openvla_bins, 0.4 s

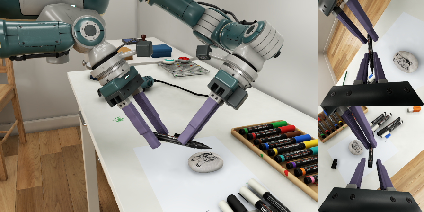R -2 58 633, 56 81 19, -38 45 -81, 32. L 51 60 618, -61 79 6, 31 17 94, 12. Camera 390, 0 -93 -38

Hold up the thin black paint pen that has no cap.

131 132 129 128 128 128 101 128 128 128 128 128 128 0
